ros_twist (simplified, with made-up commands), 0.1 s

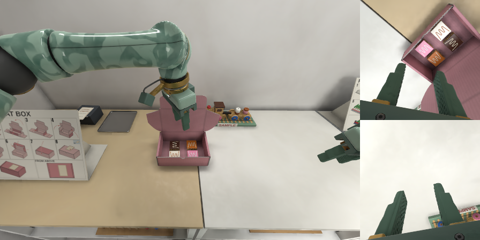R 387 -409 1028, 23 3 -97, 0 100 3, 40. L 468 14 1072, 6 -12 -99, 85 53 -1, 41. Base. Head 3 41. Camera 165 4 1344, 75 4 -66, 5 -100 0

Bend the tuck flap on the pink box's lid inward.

right_twist: {linear: {x: 0.212, y: 0.270, z: -0.009}, angular: {x: 0.04, y: -0.06, z: 0.94}}
right_gripper: {position: 0.040}
left_twist: {linear: {x: 0.111, y: 0.101, z: 0.038}, angular: {x: -0.10, y: -0.04, z: -0.32}}
left_gripper: {position: 0.041}
cmd_vel: {linear: {x: 0.000, y: 0.000}, angular: {z: 0.00}}
head: {pan: 0.00, tilt: 0.00}
